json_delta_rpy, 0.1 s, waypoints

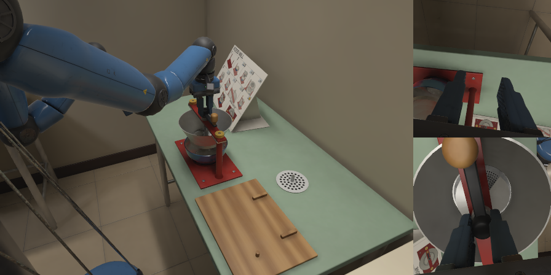R 595 93 221, 0 0 -100, -98 22 0, 22. L 380 291 215, 28 -8 -96, 30 95 1, 41. Base. Camera 109 -618 721, 46 67 -58, 82 -58 -2

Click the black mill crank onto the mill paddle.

{"right": {"position": {"x": 1.6, "y": -1.2, "z": 2.0}, "rotation": {"roll": 0.1, "pitch": -0.2, "yaw": 0.0}, "grip": 0.00}, "left": {"position": {"x": 3.0, "y": 0.8, "z": -0.9}, "rotation": {"roll": -0.1, "pitch": 0.2, "yaw": 0.0}}, "base": {"forward": 0.3, "left": 0.1, "turn_left": 0.0}}
